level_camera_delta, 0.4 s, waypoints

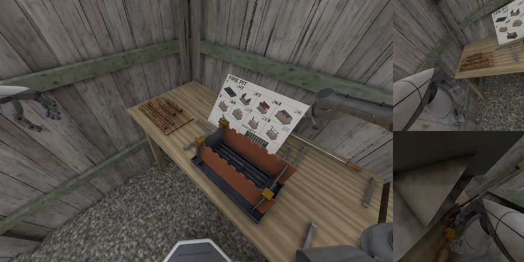R 470 540 601, -6 94 35, -81 -25 53, 36, tips 14 25 134, 25 77 135, 6 77 135, -11 77 132. L -476 300 330, 0 100 0, -19 0 -98, 39, tips 14 -23 134, 25 -78 136, 6 -78 135, -11 -80 131. Base. Camera 603, 0 72 69, 100 0 0

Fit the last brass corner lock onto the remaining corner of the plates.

R481524535502500507499t500500500i500500500m500500500r500500500 L500501500500500500501t500500500i499500500r500500500 B500500500
